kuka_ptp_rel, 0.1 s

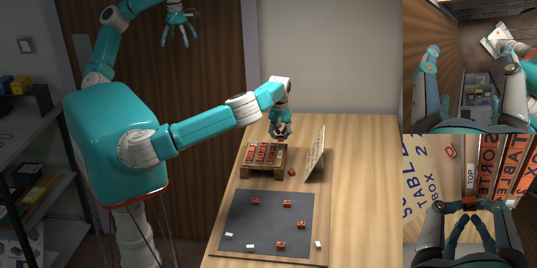R joints 101 39 -99 64 -65 70 122, 594 -163 129, 7 11 -99, -13 99 10, 21, tips 0 -23 123, 22 0 122, 0 11 118, -10 0 118. L joints 126 72 -88 85 -56 111 -47, 420 301 419, 0 0 -100, 0 -100 0, 126, tips 0 73 123, 73 0 123, 0 -73 123, -73 0 123. Torso joints 444. Base. Camera -295 -1533 1092, 33 80 -50, 89 -44 -11

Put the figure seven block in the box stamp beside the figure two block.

R: PTP_REL {A1 1.48, A2 -0.17, A3 -0.49, A4 4.43, A5 -0.71, A6 -1.49, A7 5.96}
R: GRIP(6.4)
L: PTP_REL {A1 -0.01, A2 -0.04, A3 -0.01, A4 -0.06, A5 -0.01, A6 0.01, A7 -0.03}
